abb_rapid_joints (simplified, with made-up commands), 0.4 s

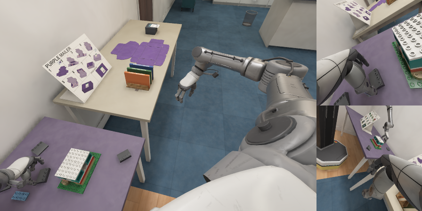R joints 31 71 -38 79 115 -76 -89, 541 -498 164, 0 0 -100, 0 100 0, 57, tips 13 14 134, 25 87 136, 7 88 135, -11 43 71. L joints 50 61 -83 82 -122 20 -150, 608 302 52, 0 0 -100, -93 38 0, 50, tips 11 -5 134, 16 -96 136, 7 -47 80, -11 -43 72. Torso joints 823. Base. Camera 122 -43 779, 55 -36 -75, -54 -84 0
T_ROB_R: MoveAbsJ [30.8,70.9,-38.3,79.5,115.0,-75.7,-88.6], v10, fine, tool0;
T_ROB_R: g_MoveTo 57.2;
T_ROB_R: Set_thumb [12.6,14.1,133.9];
T_ROB_R: Set_index [25.4,87.5,135.5];
T_ROB_R: Set_middle [6.5,87.5,135.1];
T_ROB_R: Set_ring [-10.6,43.2,71.2];
T_ROB_L: MoveAbsJ [50.0,61.3,-82.9,81.8,-122.2,19.6,-150.4], v10, fine, tool0;
T_ROB_L: g_MoveTo 50.2;
T_ROB_L: Set_thumb [11.1,-5.3,134.3];
T_ROB_L: Set_index [15.9,-96.2,135.6];
T_ROB_L: Set_middle [6.8,-47.1,80.3];
T_ROB_L: Set_ring [-10.7,-43.5,71.6];
Set_torso [823.1];
Set_base [0.0,0.0,0.0];

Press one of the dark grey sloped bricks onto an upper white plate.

T_ROB_R: MoveAbsJ [30.8,70.8,-38.4,79.4,115.0,-75.8,-88.6], v10, fine, tool0;
T_ROB_R: g_MoveTo 57.0;
T_ROB_R: Set_thumb [12.5,14.4,133.9];
T_ROB_R: Set_ring [-10.6,43.4,70.9];
T_ROB_L: MoveAbsJ [49.6,60.9,-82.6,81.5,-123.0,19.6,-150.1], v10, fine, tool0;
T_ROB_L: g_MoveTo 50.0;
T_ROB_L: Set_thumb [10.6,-5.2,134.2];
T_ROB_L: Set_index [15.8,-96.4,135.5];
T_ROB_L: Set_middle [6.8,-46.8,80.6];
T_ROB_L: Set_ring [-10.6,-43.5,71.7];
Set_base [-0.1,0.0,0.0];
